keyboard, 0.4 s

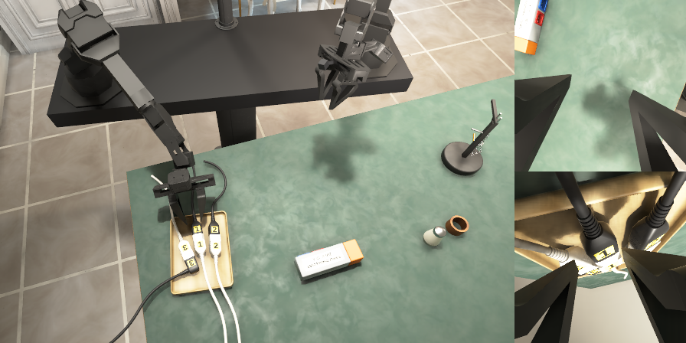R -168 794 345, 18 67 -72, 97 -1 24, 35. L 161 576 546, -19 91 -37, -34 30 89, 46. Camera 1644, 0 85 52, 100 1 0

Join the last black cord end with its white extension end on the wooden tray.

R> a25 r65 w50 i9 e13 l9 x1 L> x1
